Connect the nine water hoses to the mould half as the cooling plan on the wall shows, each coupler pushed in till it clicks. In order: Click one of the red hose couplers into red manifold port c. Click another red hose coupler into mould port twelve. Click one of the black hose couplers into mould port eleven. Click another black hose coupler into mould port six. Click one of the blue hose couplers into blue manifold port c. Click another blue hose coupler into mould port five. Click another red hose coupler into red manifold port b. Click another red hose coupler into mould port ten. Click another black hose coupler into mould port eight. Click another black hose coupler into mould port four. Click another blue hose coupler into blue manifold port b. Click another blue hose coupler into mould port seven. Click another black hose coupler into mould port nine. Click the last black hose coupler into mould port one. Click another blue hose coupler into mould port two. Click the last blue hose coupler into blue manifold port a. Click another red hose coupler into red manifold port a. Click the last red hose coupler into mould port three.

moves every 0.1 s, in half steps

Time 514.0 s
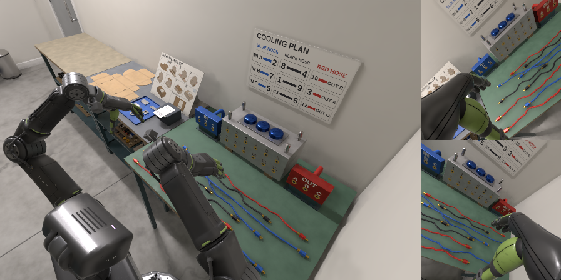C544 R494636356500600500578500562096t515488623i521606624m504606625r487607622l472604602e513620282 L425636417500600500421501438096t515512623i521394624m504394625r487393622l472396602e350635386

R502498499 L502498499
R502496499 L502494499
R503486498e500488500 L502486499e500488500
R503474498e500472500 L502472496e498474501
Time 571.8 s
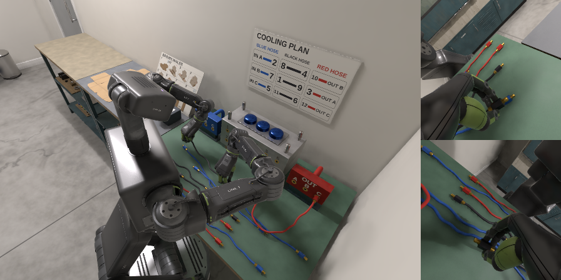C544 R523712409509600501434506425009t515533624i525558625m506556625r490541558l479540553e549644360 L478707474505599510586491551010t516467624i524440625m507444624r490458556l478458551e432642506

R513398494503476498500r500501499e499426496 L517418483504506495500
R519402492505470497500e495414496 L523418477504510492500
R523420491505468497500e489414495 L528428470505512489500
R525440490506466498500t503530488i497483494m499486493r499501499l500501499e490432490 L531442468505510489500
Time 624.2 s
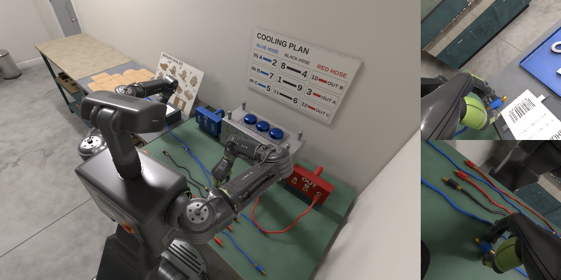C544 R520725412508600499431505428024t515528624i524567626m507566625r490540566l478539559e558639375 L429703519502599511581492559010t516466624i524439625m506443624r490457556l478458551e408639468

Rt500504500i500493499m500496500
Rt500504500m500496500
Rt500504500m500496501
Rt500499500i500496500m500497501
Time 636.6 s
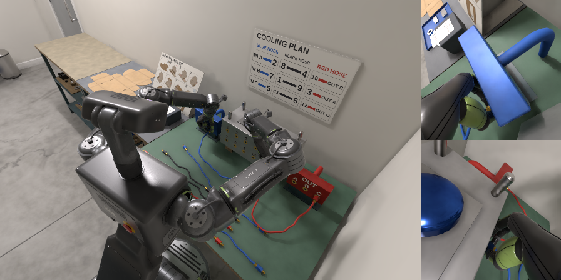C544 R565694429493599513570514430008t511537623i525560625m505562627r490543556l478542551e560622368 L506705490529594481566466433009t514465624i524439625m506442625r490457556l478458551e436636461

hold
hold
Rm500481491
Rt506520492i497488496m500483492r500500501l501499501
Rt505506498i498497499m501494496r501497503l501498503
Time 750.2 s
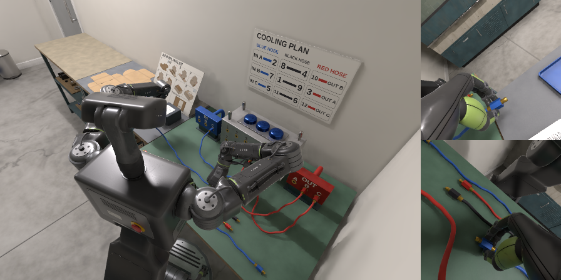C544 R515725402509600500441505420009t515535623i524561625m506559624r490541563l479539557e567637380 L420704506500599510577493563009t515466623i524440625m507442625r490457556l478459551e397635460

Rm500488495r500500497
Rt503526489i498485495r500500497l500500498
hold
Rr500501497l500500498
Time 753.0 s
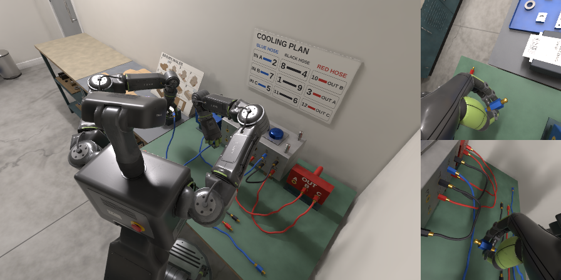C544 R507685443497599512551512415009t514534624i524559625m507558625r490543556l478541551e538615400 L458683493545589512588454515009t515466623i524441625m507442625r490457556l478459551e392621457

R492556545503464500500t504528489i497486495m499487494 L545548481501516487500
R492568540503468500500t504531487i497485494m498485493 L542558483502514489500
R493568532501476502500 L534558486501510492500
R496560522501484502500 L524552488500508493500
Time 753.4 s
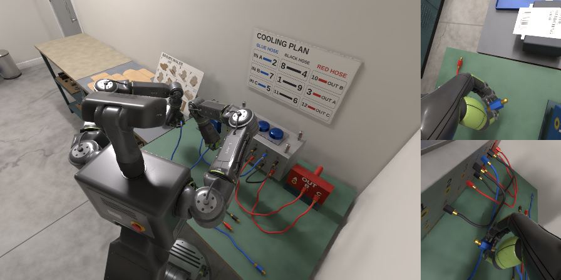C544 R505699451493599511568513428009t514534624i525558625m505558625r490543556l478541551e532624406 L466695490552585508585448506009t515466623i524441625m507442625r490457556l478459551e395627459

R499544513503490500500i496485494 L514540492
R499530506503494500500 L508526494500502497500
R498516501 L504512495
hold
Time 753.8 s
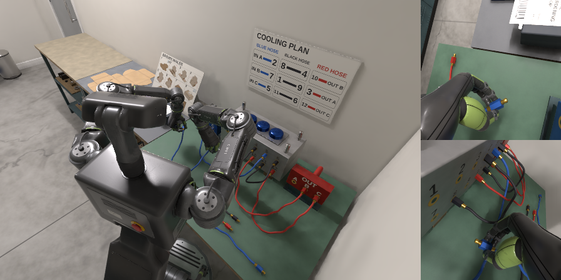C544 R505705453492599512571514431009t514534624i523559625m505557625r490543556l478541551e531628408 L468701489554584507584446505009t514466623i523441625m507442625r490457556l478459551e396631459

hold
hold
hold
R512502506500502500500
R521508517498504501500
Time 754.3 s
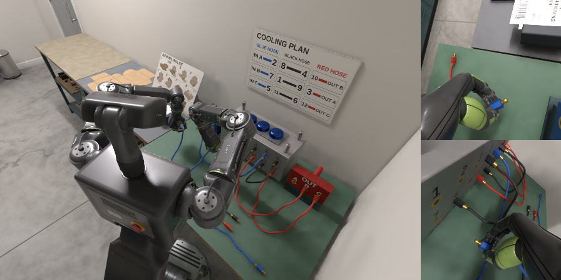C544 R506705454493599512570514430009t514534624i523559625m505557625r490543556l478541551e531629408 L468701489554584507584446505009t514466623i523441625m507442625r490457556l478459551e396631459

R529512524498506501500
R534514527500506500500
R537512532501506502500
R536512534
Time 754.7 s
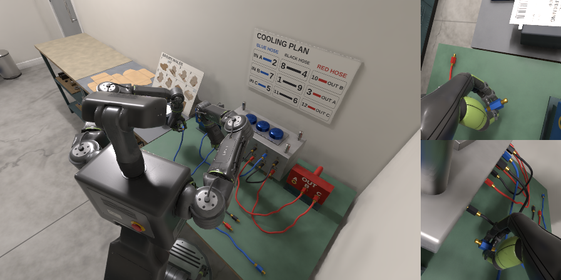C544 R513709462492599511567514427009t514534624i523559625m505557625r490543556l478541551e529633409 L468701489554584507584446505009t514466623i524441625m507442625r490457556l478459551e396631459

R533508530500502500500e482534510
R531504527500502500500e486540508 Le507494500
R525500522e487534506
R521500517e485522506 L502496496
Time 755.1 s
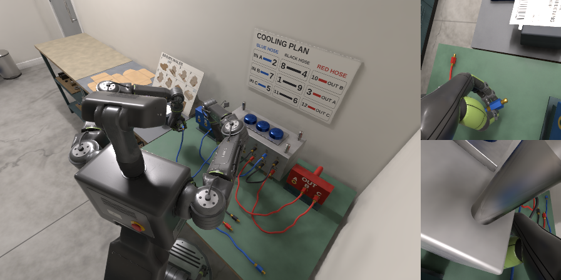C544 R519710468492599511566514426009t514534624i523559625m505557625r490543556l478541551e527640411 L468701489554584507584446505009t514466624i524441625m507442625r490457556l478459551e396629459

R516500513e483516507
R513498508e486516505 Le506504501
hold
hold
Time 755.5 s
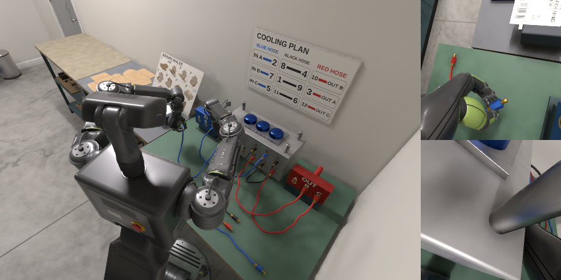C544 R521710470492599511566514426009t514534624i523559625m505557625r490543556l478541551e525642411 L468701489554584507584446505009t514466624i524441625m507442625r490457556l478459551e396629459

hold
hold
hold
R505496504500504500500
R509496509500506500500
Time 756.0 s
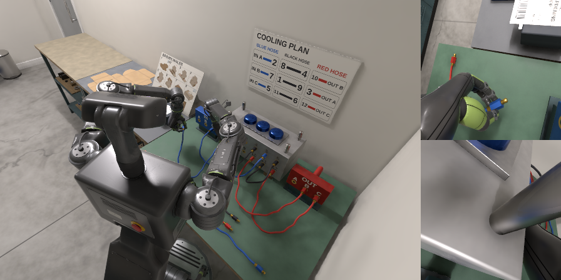C544 R521710470492599511566514426009t513534624i523559625m505557625r490543556l478541551e524643411 L468701489554584507584446505009t514466624i524441625m507442625r490457556l478459551e396630459

R509498509500508500500
R510498508500506500500e473522504
R512496506502504499500
R513496508503504498500
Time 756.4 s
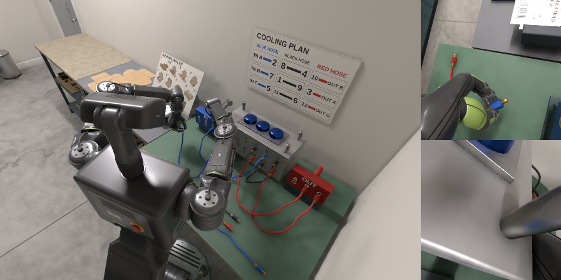C544 R522710472492599511562513423009t513534624i523559626m504558626r490543556l478541551e520646412 L468700489554584507584446505009t514466624i524441625m507442625r490457556l478459551e396630459

R514498510505502497500
R516498509505498494500
R516498509507498493500
R514496510507498493500e508504497
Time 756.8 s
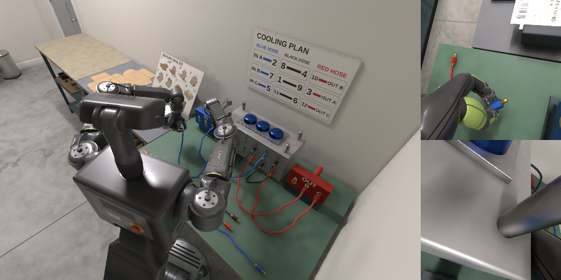C544 R523711472496599514563513424009t512535624i523560626m504559626r490543556l478541551e521646412 L468700489554584507584446505009t514466624i523441625m507442625r490457556l478459551e397630459

hold
hold
R508496501502498499500
R504496495502496499500
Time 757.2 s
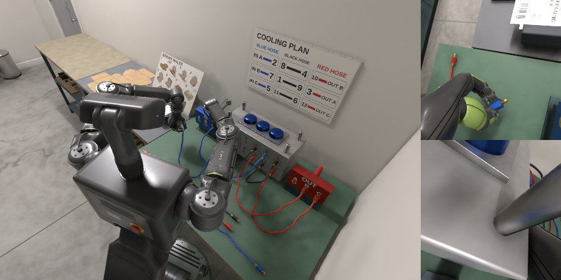C544 R523710472497599515565513425009t512535624i523560626m504559626r490543556l478541551e522646412 L468701489554584507584446505009t514466624i524441625m507442625r490457556l478459551e397630459

R501496494502496499500
R500496493
hold
hold
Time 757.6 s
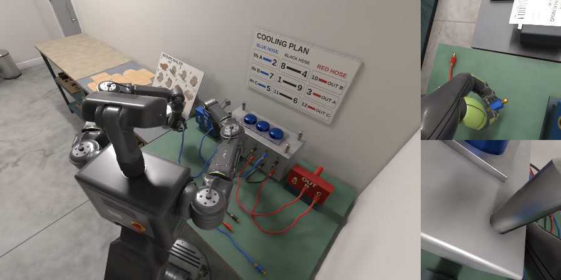C544 R523710472498599516566513426009t513535624i524560626m505558626r490543556l478541551e525645411 L468701489554584507584446505009t514466624i524441625m507442625r490457556l478459551e396630459

L503478493501506502500
R500494493t504520492i498489496m501490495r500499502l500499501 L505458494501516502500
R496480488502500499500t503503498i500501498m501502498r500499503l501499503 L511442492500524500500
R489462481503500498500t502491500i500509500m501510500r500498508l501498507 L512436489500530500500
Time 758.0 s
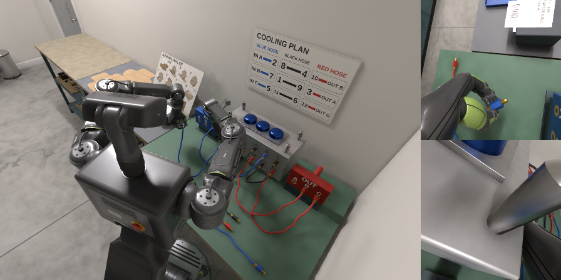C544 R523709471498599516566514426010t514534624i524560626m506559625r490542558l478541552e527645411 L469694488554584501584447496009t514466624i524441625m507442625r490457556l478459551e396626459

R480442472505498497500t501489500i500510500m501511500r500499505l501499505 L514440488500536500500
R476430466505496497500e525448490 L515452487500538500500
R472420461502492496500t500495501i500503500r500500502l500500502e516430489 L516468489500538500500
R471414455499490498500t500499500e511408480 L515482490500538500500
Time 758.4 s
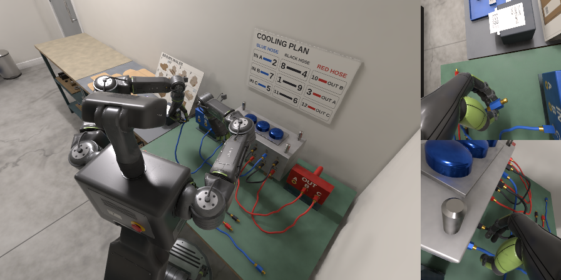C544 R518697466500598520568514428030t515524624i524570626m507570625r490541563l479539557e533633408 L472684486552585489581447476009t515466624i523441625m507442625r490457556l478459551e397623458

R476414451498486501500r500500502l500500502e512406475 L515496490502536499500
R488422452498484501500m500499500r500500502e513412469 L515508490502536499500
R512446462498480501500r500499501l500500501e523440467 L516528489500538500500
R534470471497480502500r500499501e534470469 L518544490500536500500
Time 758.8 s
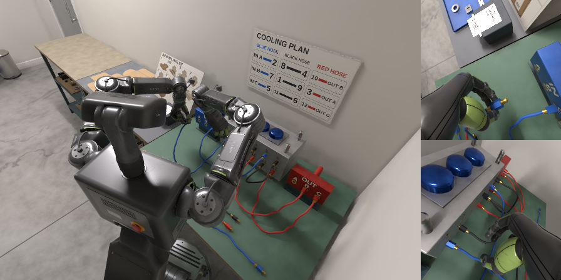C544 R514680457499598519576514436030t515524624i524569625m507570626r490541565l478539559e537615401 L475685484547585475571447454009t515466624i523441625m507442625r490457556l478459551e398624458

R537494479497484502500 L514556492500528500500
R527504483498488501500 L510556493500518500500
R512504489 L504546495502512499500
L499530496502506499500
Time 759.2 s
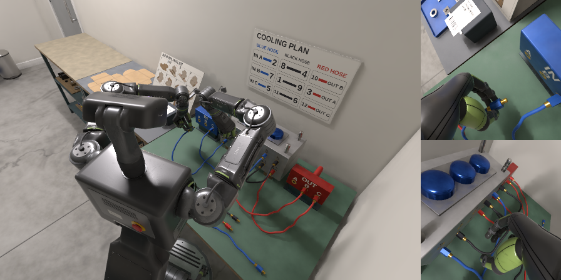C544 R521680453495598518582514445030t515524624i524569625m507569625r490540566l478539559e542613397 L477698482541585467561447441009t515466624i524441625m507442625r490457556l478459551e400630459

R498498497 L498516497
hold
L500498497
hold
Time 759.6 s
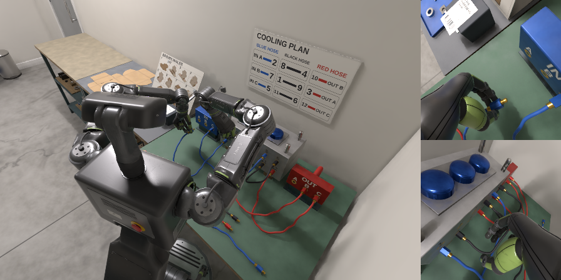C544 R521680453496598518582514445030t515524624i524569625m507569625r490540566l478539559e542613397 L477700482541585466560447440009t515466624i524441625m507442625r490457556l478459551e400631460

hold
R500498497 L510500508500500503500
L520506518500498503500
L530512525497496502500
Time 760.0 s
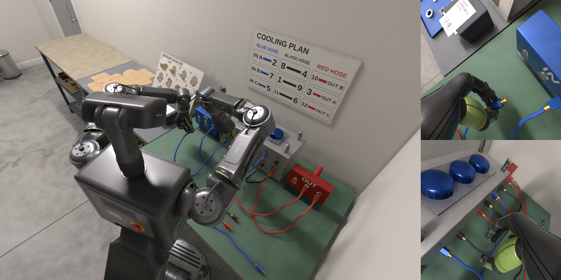C544 R521680453496598518582513445030t515524624i524569625m507569625r490540566l478539559e542613397 L479701484540585466561448441009t515466624i523441625m507442625r490457556l478459551e404632460

L533512530497494502500
L537510532498496504500
L536510534500496503500
L533508530
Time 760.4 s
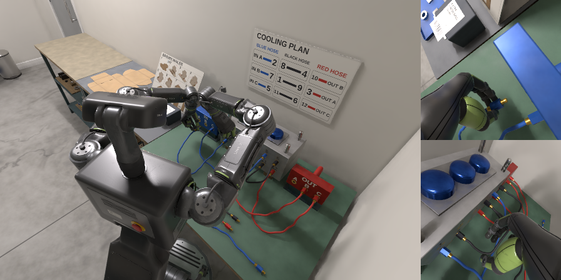C544 R521680453496598518582513445030t515524624i524569625m507569625r490540566l478539559e542613397 L487704492539585465564448444009t515466624i523441625m507442625r490457556l478459551e416636459

L528504527
L524500524
L519498521
L515498514
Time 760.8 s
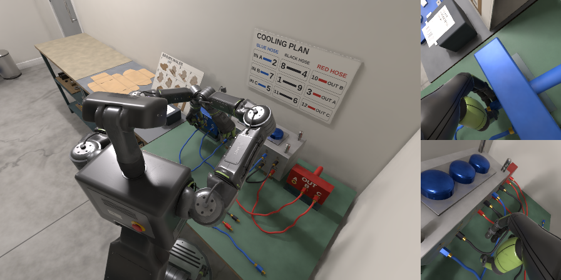C544 R521680453496598518582514445030t515524624i524569625m507569625r490540566l478539559e542613397 L492705498540585466564448444009t515466624i523441625m507442625r490457556l478459551e426639456

L510498508
hold
L506496501
L506496501
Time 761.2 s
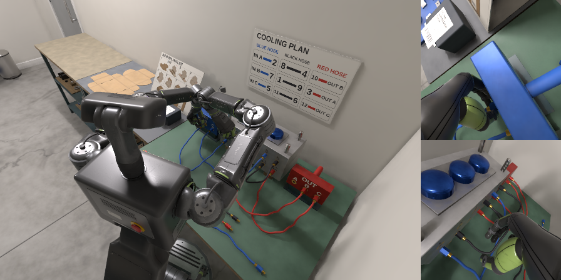C544 R521679452496598518582514445030t515524624i524569625m507569625r490540566l478539559e542613397 L493705499539585466565448444009t513466623i523441625m507442625r490457556l478459551e429640455

hold
hold
hold
L496494491
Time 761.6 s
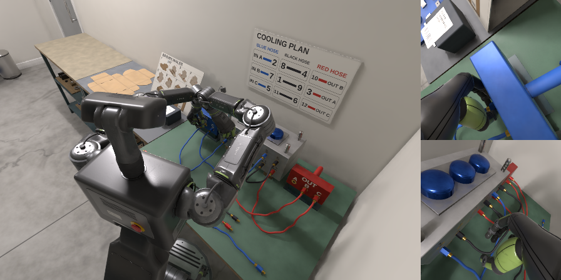C544 R521680453496598518582513445030t515524624i524569625m507569625r490540566l478539559e542613397 L493705499539585466565448444009t513466623i523441625m507441625r490457556l478459551e429640455

L485494479
L474496470
L469496466
L470496472
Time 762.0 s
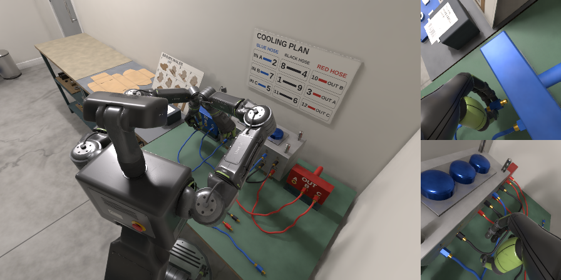C544 R521680453496598518582514445030t515524624i524569625m507569625r490540566l478539559e542613397 L489705494540585466564448444009t513466623i523441625m507442625r490457556l478459551e419638458

L478498479
L489498488
L498498494498500501500
hold
